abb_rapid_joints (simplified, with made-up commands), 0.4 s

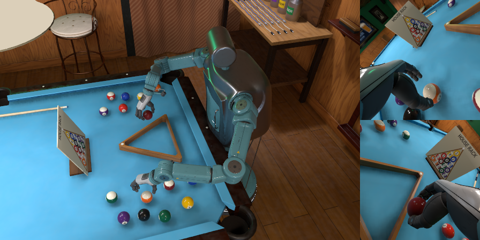R joints 74 34 -62 113 55 -94 49, 495 -111 880, -22 -7 -97, 92 31 -23, 51, tips 15 13 124, 21 79 126, 4 79 125. L joints 68 59 -57 85 79 -55 -11, 600 349 838, 0 0 -100, -87 50 0, 63, tips 15 -8 124, 21 -85 126, 4 -86 125. Torso joints 222. Base. Camera 684 1186 2063, -20 -70 -68, -96 27 1
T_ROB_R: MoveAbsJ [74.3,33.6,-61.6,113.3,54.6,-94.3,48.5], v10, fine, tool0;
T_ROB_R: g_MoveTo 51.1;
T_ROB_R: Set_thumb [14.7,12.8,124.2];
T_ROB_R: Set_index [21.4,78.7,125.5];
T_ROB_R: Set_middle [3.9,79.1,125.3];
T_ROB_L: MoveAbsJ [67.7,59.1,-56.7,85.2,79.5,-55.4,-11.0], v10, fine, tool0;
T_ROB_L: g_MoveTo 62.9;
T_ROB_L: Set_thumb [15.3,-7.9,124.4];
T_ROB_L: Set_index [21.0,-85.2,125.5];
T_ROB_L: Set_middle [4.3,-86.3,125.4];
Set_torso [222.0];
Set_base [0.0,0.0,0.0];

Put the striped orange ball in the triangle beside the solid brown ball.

T_ROB_R: MoveAbsJ [75.4,17.6,-66.5,108.1,49.6,-99.0,57.1], v300, fine, tool0;
T_ROB_R: g_MoveTo 36.7;
T_ROB_R: Set_thumb [16.0,26.8,122.5];
T_ROB_R: Set_index [20.4,69.2,124.5];
T_ROB_R: Set_middle [4.2,73.8,124.3];
T_ROB_L: MoveAbsJ [67.7,59.1,-56.7,85.2,79.5,-55.3,-11.0], v10, fine, tool0;
T_ROB_L: Set_thumb [15.4,-7.5,124.4];
T_ROB_L: Set_index [21.1,-85.6,125.5];
T_ROB_L: Set_middle [4.2,-86.7,125.3];
Set_base [0.0,-0.1,0.0];
